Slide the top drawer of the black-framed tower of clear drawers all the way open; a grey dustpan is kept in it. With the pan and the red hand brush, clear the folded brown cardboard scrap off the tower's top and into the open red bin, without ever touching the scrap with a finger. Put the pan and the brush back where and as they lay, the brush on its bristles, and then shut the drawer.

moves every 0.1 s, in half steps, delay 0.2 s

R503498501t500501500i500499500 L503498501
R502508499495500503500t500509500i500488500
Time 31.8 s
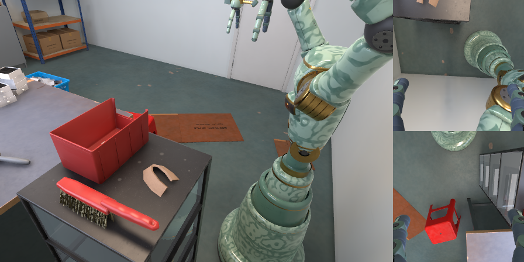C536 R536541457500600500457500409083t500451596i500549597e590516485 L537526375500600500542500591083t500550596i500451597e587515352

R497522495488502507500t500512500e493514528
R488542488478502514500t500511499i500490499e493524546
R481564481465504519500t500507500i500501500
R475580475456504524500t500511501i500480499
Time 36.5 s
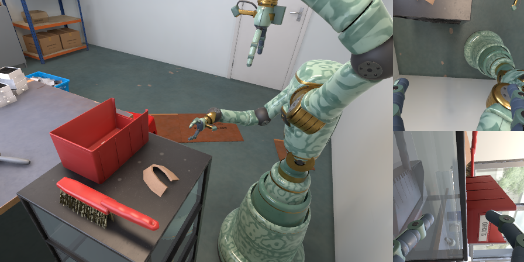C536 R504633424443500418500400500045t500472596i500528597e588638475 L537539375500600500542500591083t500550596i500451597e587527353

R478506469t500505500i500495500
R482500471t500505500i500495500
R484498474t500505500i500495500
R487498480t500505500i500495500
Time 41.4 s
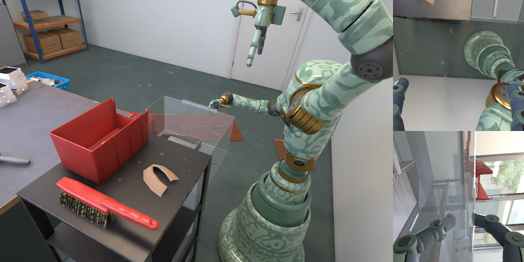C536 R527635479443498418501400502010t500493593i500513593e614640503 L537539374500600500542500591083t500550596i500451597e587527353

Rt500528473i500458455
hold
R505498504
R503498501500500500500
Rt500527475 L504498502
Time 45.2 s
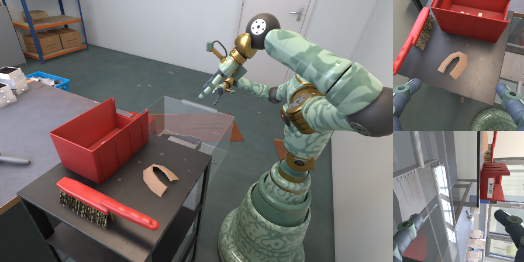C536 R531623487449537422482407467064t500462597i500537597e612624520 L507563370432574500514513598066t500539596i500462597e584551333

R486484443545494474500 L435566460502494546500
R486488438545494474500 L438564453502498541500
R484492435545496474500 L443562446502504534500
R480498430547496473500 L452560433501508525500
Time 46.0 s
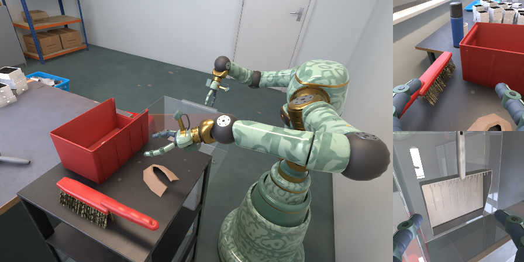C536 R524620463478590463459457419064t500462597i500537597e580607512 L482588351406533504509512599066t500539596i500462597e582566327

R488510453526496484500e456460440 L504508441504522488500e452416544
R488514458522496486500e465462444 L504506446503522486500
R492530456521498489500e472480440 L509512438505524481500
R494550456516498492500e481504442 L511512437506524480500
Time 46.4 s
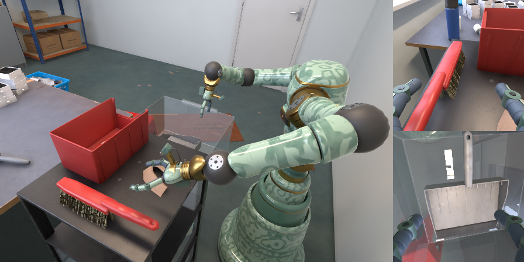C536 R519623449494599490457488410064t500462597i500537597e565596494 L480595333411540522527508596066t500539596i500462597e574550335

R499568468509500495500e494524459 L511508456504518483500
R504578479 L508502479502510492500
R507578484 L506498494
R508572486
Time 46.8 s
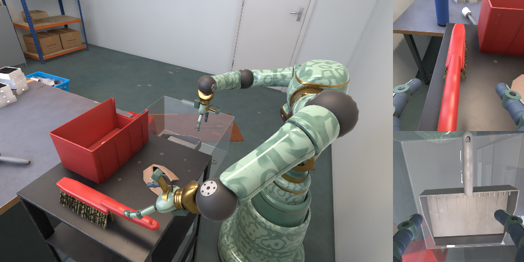C536 R518635441500600500457500410064t500462597i500537597e563600485 L482598322421550536541500591066t500539596i500462597e565551338

R505554490
R505534492
hold
R503502501
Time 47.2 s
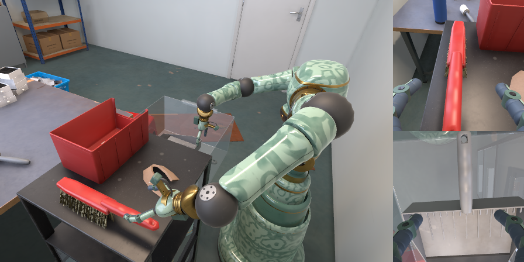C536 R519649438500600500457500410064t500462597i500537597e564606482 L482598321421550536542500591066t500539596i500462597e565551338

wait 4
L504496502
hold
hold
R503500501i500499500 Lt500499500i500501500
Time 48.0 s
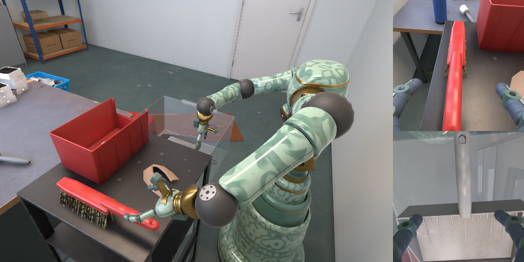C536 R519650437500600500457500409064t500462597i500537597e564607482 L482598321421550536542500591066t500539596i500462597e565551338

R502510499t500511500i500489500 L499504503t500487500i500512500
R503522498 L493514504
R505538492t500509499i500489500 L484528508i500512500
R505552490t500505499i500488500 L477540509i500512500
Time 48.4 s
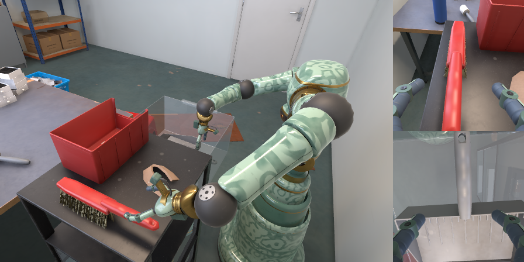C536 R519653437500600500457500409049t500470597i500530597e564608481 L481599321421550536542500591048t500529597i500470597e565552337

R504558491t500504500i500488500 L476542510500502500500t500498500i500512500
R503554493t500504500i500488500 L477540512t500496500i500512500e464536503
R505544497t500511500i500494500 L480532513t500491500i500505500
R504532500t500512500i500494500 L485524509t500488500i500506500
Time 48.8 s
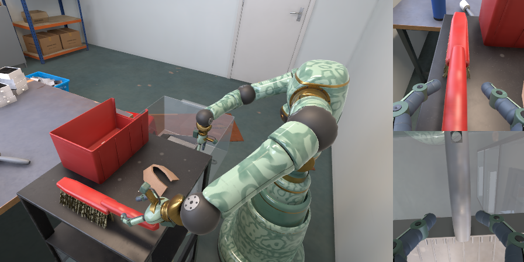C536 R519665435500600500457500410030t500476597i500517597e566613477 L475608323422550537543500590031t500525597i500483597e559560337

R503520501t500505499i500492497 L493514507t500494500i500503499
R503510501t500513493i500474485 L499506506t500489496i500521491
Rt500524485i500463469 Lt500476485i500537471
Rt500532475i500461457 Lt500466472i500541451
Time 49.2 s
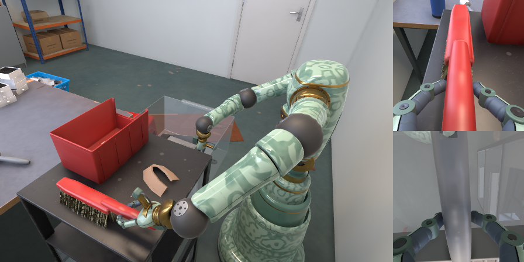C536 R519670435500600500458500409018t500483596i500512596e567615475 L472612325422550537543500590018t500516597i500487597e556563337

Rt500533473i500462455 Lt500466472i500539452
Rt500534471i500461452 Li500540451
Ri500461451 Lt500467472i500540449
Li500540448
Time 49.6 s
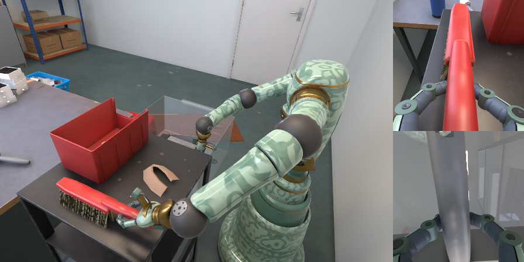C536 R519670435500600500458500409015t500485595i500511595e567615475 L472613325422550537543500590015t500514595i500488596e556563337

Rt500533472
Lt500469474i500541446
hold
Lt500470476
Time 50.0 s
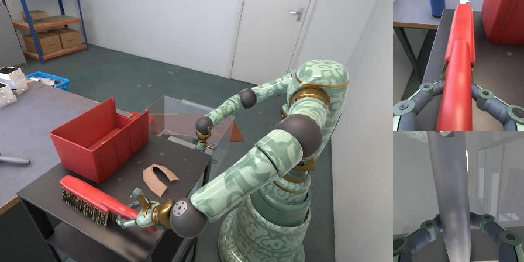C536 R519670435500600500458500409015t500485594i500511595e567615475 L472613325422550537543500590015t500512594i500486595e556563337

hold
L504496502
R503494501 L504494502
R501486502501500502500 L506488501500500504500
R499472503502500503500 L507478500502500508500
R498456504504500507500 L511468498505500511500
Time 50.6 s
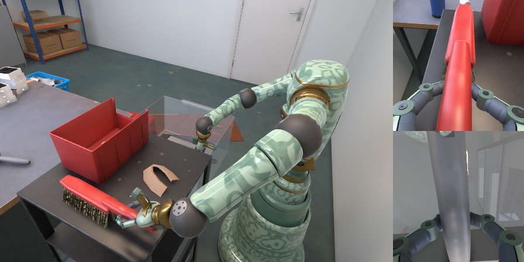C536 R519669435500600500458500409015t500485594i500511595e567615476 L472612325421549537543500590015t500512594i500487595e557563337

R494440506505500511500 L521466496505500511500
R493428507508500516500e488464522 L533466492506500510500
R492416510512500523500 L550474486505500509500
R492408510514500531500 L566484481
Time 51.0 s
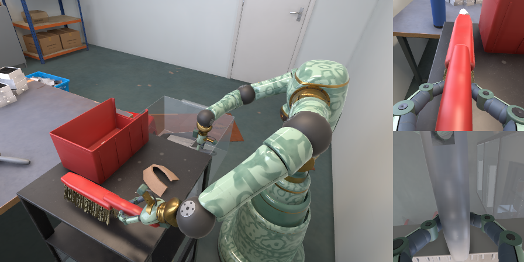C536 R517658436492600504458500409015t500485594i500511595e565610480 L476606323418542539543500590015t500512594i500487595e561559336

R494414509514500531500 L575488477
R496432509511500526500 L576490479
R497458507508500516500 L569494493501498502500
R499478503505500509500 L558498511
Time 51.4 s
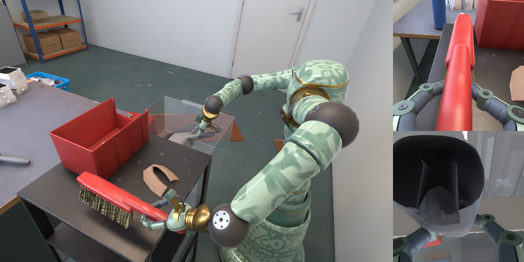C536 R515640438471595513458500409015t500485594i500511595e563601485 L490603319417540539543500591015t500512594i500487595e570553335

R501490502 L546502533
L533504546
L523504542
L515502528
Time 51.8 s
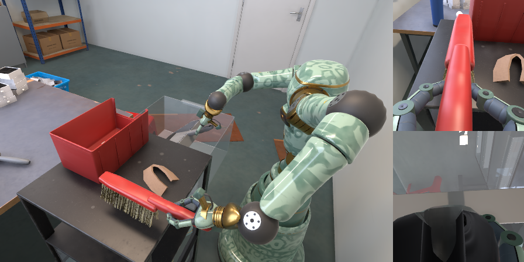C536 R514638438468593515458500409015t500486594i500511595e563600485 L500604324417540538542500591015t500512594i500487595e578547336

L508500516
hold
hold
hold
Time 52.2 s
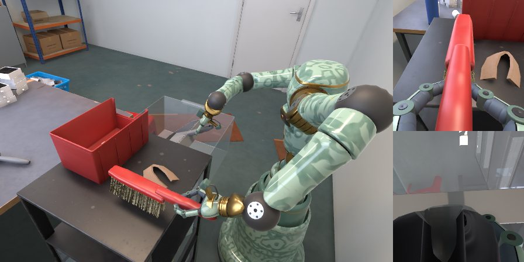C536 R514638438468593515458500409015t500486594i500511595e563600485 L502605328417540538542500591015t500512594i500487595e580546336

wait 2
R503496501 L503498501
R503490501e501496497 Le499504494
R503486501t500532474i500460450e502494496 Le499502491
R503482501e504490495 Le496500490
R503478501e504486495 L503498501e495498489
R503474501e504484495 Lt500470477i500541445e494498487
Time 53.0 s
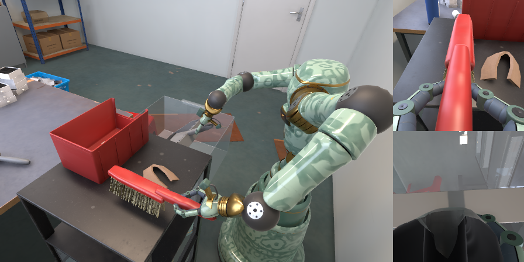C536 R514636438468593515458500409015t500486594i500512595e563599485 L502605328417540538542500591015t500512594i500486595e580546335

R504472502e506480494 Le494496487
R504468502e506474494 Le492496486
R503464501e506470494 Le492494486
R503462501e505468492 Le492496486
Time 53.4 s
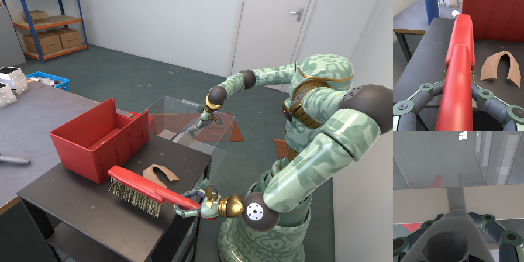C536 R514631438468593515458500409015t500486594i500512595e564594484 L502605328417540538542500591015t500512594i500487595e579544333

R503458501e505466492 L503500501e492494486
R503456501e505464492 Le490494487
R504456500e505462492 Le490494487
R504454500499500503500e505460492 Le489492490
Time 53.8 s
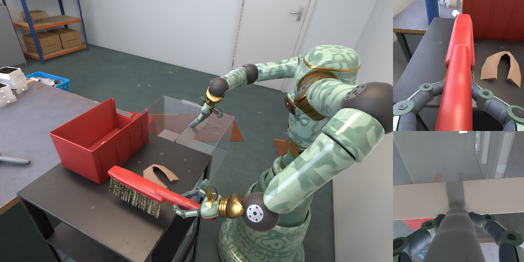C536 R514622438468593515458500409015t500486594i500512595e565587483 L501605328417540538542500591015t500512594i500487595e578542330

R503452501e505458492 Le488492491
R503452501e505458492 Le486492492
R503452501e504458491 Le485492495
R504452502e502458492 Le485492495
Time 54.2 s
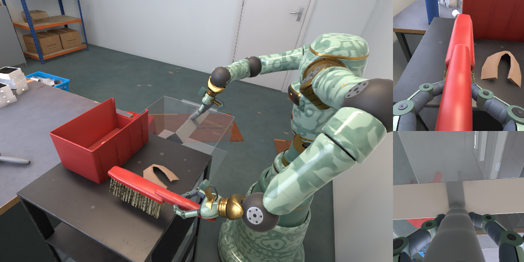C536 R514613438467593515458500409015t500486594i500512595e567578482 L501605328417540538542500591015t500512594i500487595e576539328

R504454502e503460493 L504496502e485492498
R504456502e502462492 Le485494498
R503458501e504462491 Le484494501
R503458501e504460491 L503496501e482494502
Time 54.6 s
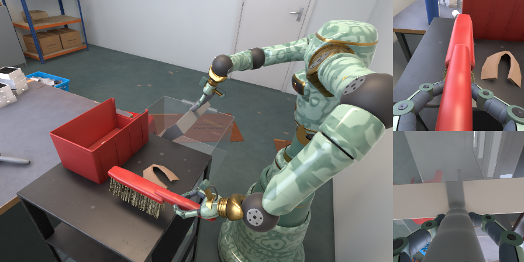C536 R514604438467593515458500409015t500486594i500512595e567572482 L502605328417540538542500591015t500512594i500487595e573537327

R503460501e504464491 Le482494504
R506464501e502468492 Le483496503
R504468502e500472493 Le486498504
R504470502e500476493 Le489498505
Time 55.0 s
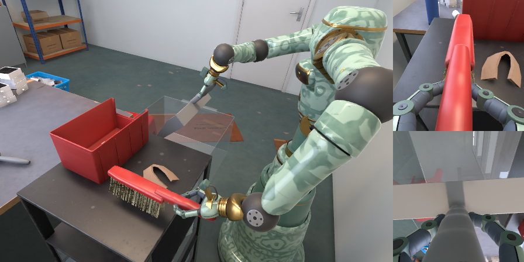C536 R514595438467593515458500409015t500486594i500512595e569562480 L502605328417540538542500591015t500512594i500487595e570535328

R503474501e500480493 Le490498504
R504478500e500484493 L503494501e490500504
R503482501e500488493 L503494501e493500504
R503486501e500494493 Le495502503
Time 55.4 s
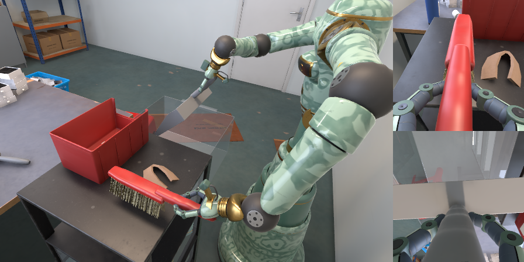C536 R514590438467593515458500409015t500486594i500512595e569558480 L502605328417540538542500591015t500512594i500487595e568534328

Re500498493 Lt500470478i500540444
hold
hold
hold
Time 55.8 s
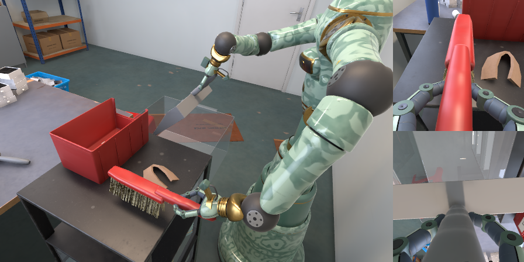C536 R514588438467593515458500409015t500486594i500512595e570558479 L501605328417540538542500591015t500513594i500487595e567534329

R506498501505500509500
R510500501508500516500
R512504500513500529500
R513510499518500541500
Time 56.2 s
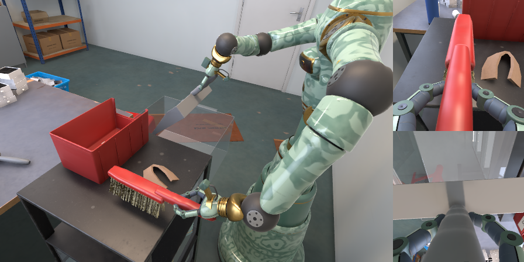C536 R515588438463591517458500409015t500486594i500512595e570559480 L501605328417540538542500591015t500513594i500487595e567534329

R515512498521500546500
R517514501522498547500
R521516511519492542500
R524520528515484536500
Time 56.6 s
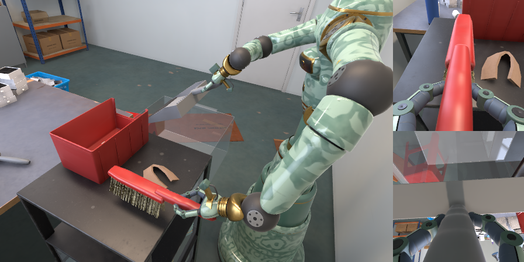C536 R516591438440575528458500409015t500486594i500512595e572561482 L502605328417540538542500591015t500513594i500487595e567534329

R530524549507470524500
R537528569504458514500
R539526579502450508500
R538522577500448504500
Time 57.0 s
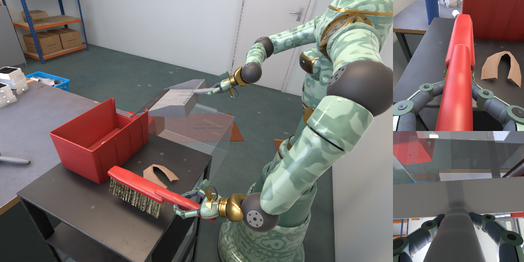C536 R521596445421558521474500403015t500486594i500512595e577564492 L501605328417540538542500591015t500513594i500487595e567534329

R537516571500448504500
R534512566500446507500e573456580
R528512558498446508500e566458562
R523512549498446508500e558470544
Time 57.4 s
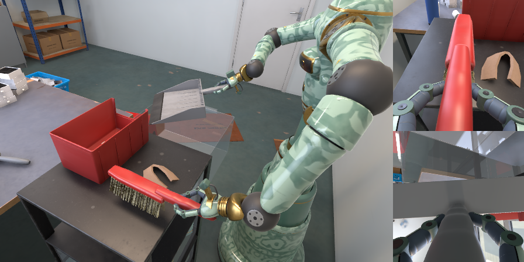C536 R530601463418555485518500402015t500486594i500512595e597557519 L502605328417540538542500591015t500513594i500487595e567534329

R520516540496448509500
R515518528495448510500
R510520517494446509500t500532475i500460449
R504522507494446509500
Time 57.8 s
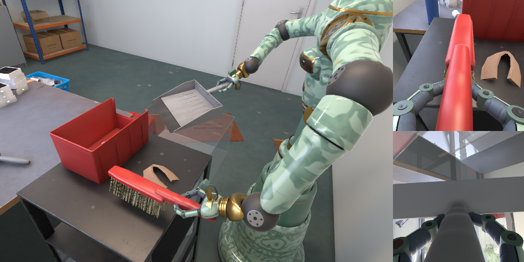C536 R533605471427550453554501416015t500486594i500512595e607553526 L502605328417540538542500591015t500513594i500487595e567534329

R499526494491448508500
R495528484491450508500
R495528480491456505500
R494528478493466504500
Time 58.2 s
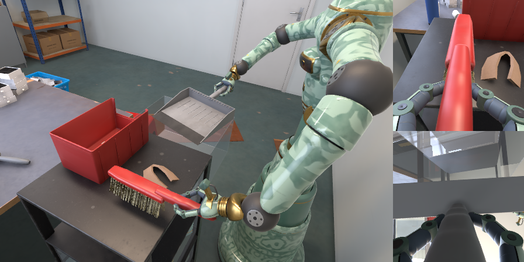C536 R533612470448544427582501443015t500486594i500512595e605559523 L501605328417540538542500591015t500513594i500487595e567534329

R493526481495480503500
R496522486497492502500
R499514491498498501500
R501508494
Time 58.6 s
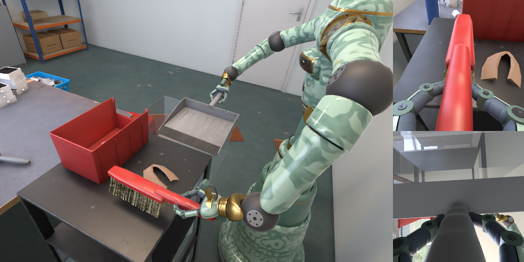C536 R531618466461542418591501457015t500486594i500512595e598564516 L501605328417540538542500591015t500513594i500487595e567534329

hold
hold
hold
L504502502
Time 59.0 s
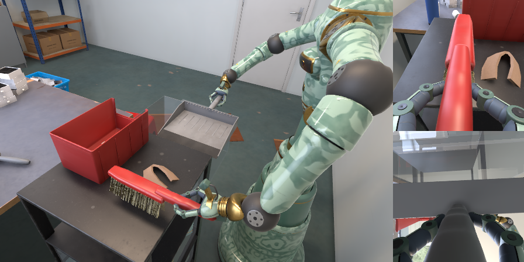C536 R531619465461542418591500458015t500486594i500512595e598565515 L502605328417540538542500591015t500513594i500487595e567534329

L504508502500500500500
L505518504499500498500
L507524507498502497500
L512522519498502497500
L517516532499500498500
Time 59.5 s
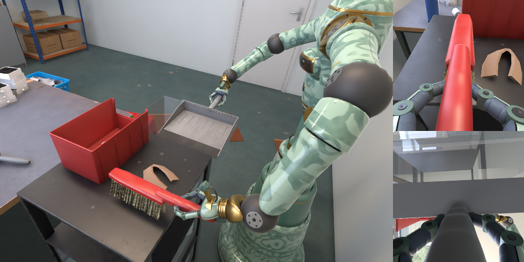C536 R531619465461542418591500458015t500486594i500512595e598565515 L502607328417541538542500591015t500513594i500487595e566536329

L524506546
L528500558
L532498563500500500500
L533498564
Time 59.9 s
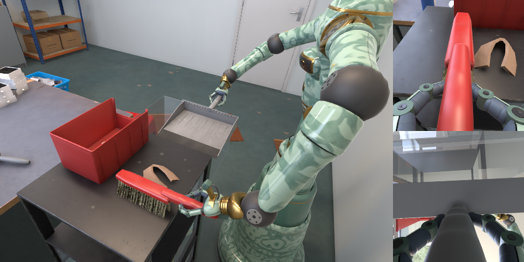C536 R531619465461542418591500458015t500486594i500512595e598565515 L505612336418544538542500591015t500513594i500487595e567535329

L533498564
L533498564
L533496564
L531496566i500539447
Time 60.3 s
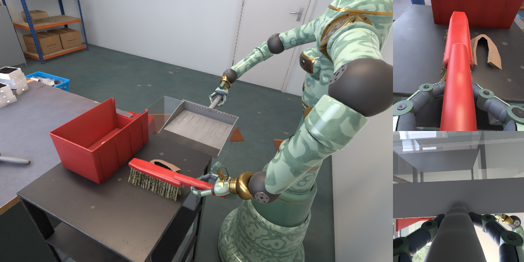C536 R531619465461542418591500458015t500486594i500512595e598565515 L512612350418544538542500591015t500513594i500487594e568533328

L530498564
L532498563
L533498564
L533498564
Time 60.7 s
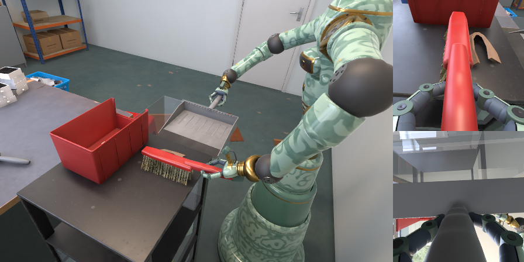C536 R531619465461542418591500458015t500486594i500512595e598565515 L518612363418544538542500591015t500513594i500487594e567534329

L532496563
L530496561
Rt500532476i500461448 L527498556
L525498548500502500500
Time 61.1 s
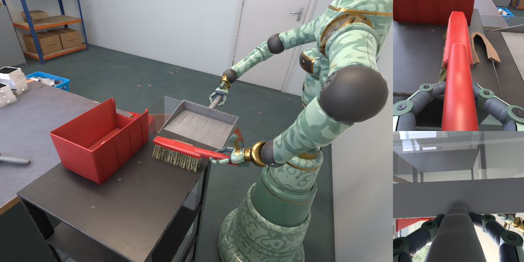C536 R531619465461542418591500458015t500486594i500512595e598565515 L525612377418544537542500591015t500513594i500487594e565539330

L521498541
L518496536
L516492530501500502500
L514484519502500503500
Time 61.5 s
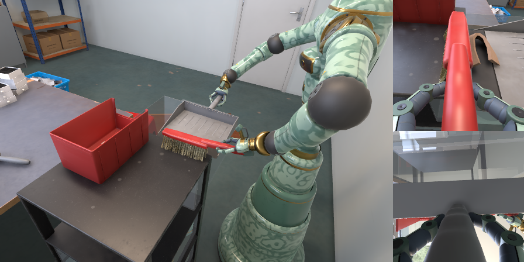C536 R531619465461542418591500458015t500486594i500512595e598565515 L529612387419544538542500591015t500513594i500487594e563543332

L510472505501500506500
L505462490502500508500
L502456473504500507500
L500456465503500505500
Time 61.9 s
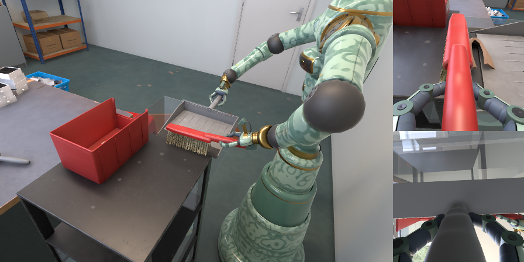C536 R531619465461542418591500458015t500486594i500512595e598565515 L531608390418542538542500591015t500514594i500488594e564541331

L497464469
L499474479
L501486490
hold
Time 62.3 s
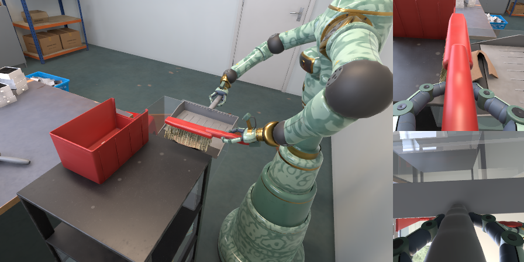C536 R531619465461542418591500458015t500486594i500512595e598565515 L531600384417540539542500591015t500513594i500488594e567533328

hold
hold
Lt500469476i500540448
R504496502497500502500 L499496491
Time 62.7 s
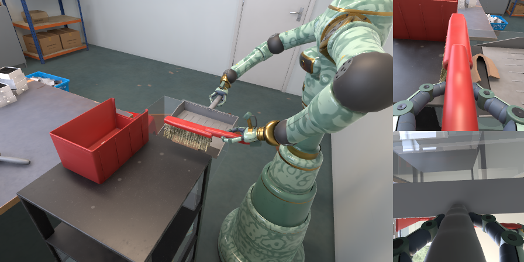C536 R531619465461542418591500458015t500486594i500512595e598565515 L530599382417540539542500591015t500514594i500488594e568531328

R505492509493500504500 L494496478
R511482514489502505500 L483496457e519480493
R518466522485506507500 L473496432499500503500
R524446528485516509500 L465496413
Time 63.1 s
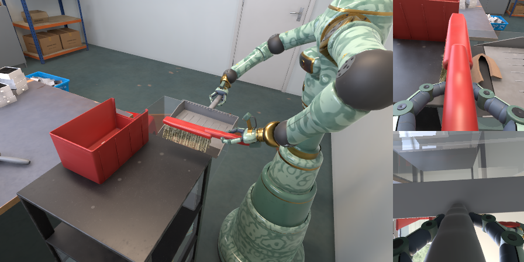C536 R532618466461539417590500457015t500486594i500512595e600566516 L529599379417540539542500591015t500513594i500488594e570528327

R530426531486526508500 L463496405
R532416522490532506500 L461494402
R527416509493534504500 L460496400
R510428482495532503500 L460496400
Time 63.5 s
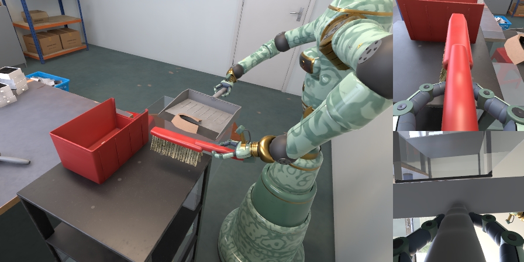C536 R536608471450531419585501447015t500486594i500512595e609563523 L522598363417539539543500590015t500513594i500487594e574523326

R489444448497526502500 L459496403
R476456423498522501500 L459496403
R468464409498520501500 L458496401
R465468404498520501500 L457494407
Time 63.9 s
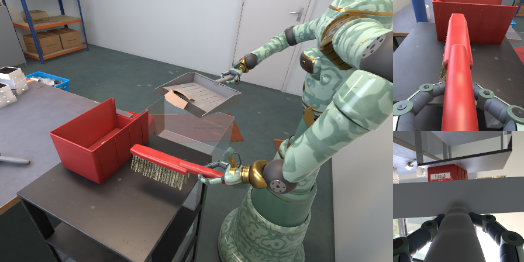C536 R536592465431528434569500428015t500486594i500512595e613558527 L511598339417540539543501590015t500513594i500487594e572524327

R464470403500520500500 L455494415
R466468406502518499500 L445496440
R463466413501518497500 L432498474
R457466426502514496500 L432500500
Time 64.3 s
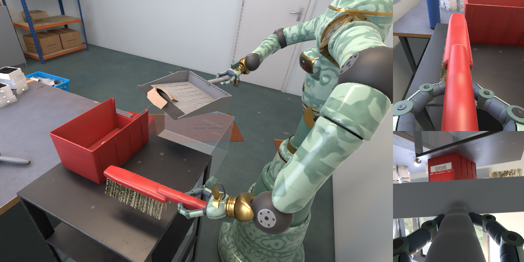C536 R528586444422529445558500418015t500486594i500512595e596561517 L501598319417540539543500590015t500513594i500487594e567533329

R452462440506508491500 L441500515
R448458454509504488500 L461498517
R447456464509502485500 L483496510
R452454471510500482500
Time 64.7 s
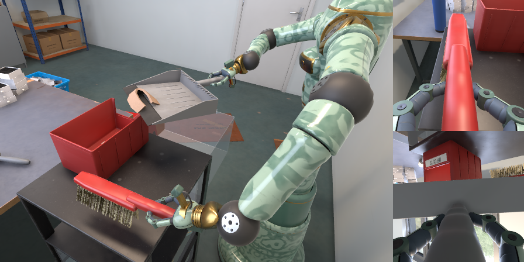C536 R517579429420537453551500414015t500486594i500512595e579554504 L486599320417540539543500590015t500513594i500487594e562542332

R459448476510500482500 L504496502
R467444480511500479500
R472442485512500478500e475414452
R476440487512500478500
